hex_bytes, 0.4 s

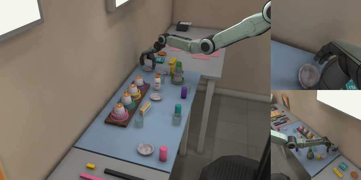R 87 837 1723, 0 100 0, -74 0 67, 84, tips 19 5 149, 31 108 150, 9 108 150, -13 48 80. Base. Camera 1699, 0 52 85, 100 1 0

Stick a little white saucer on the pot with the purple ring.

80080282880080080035D800800800800800800800800800800800800800800800
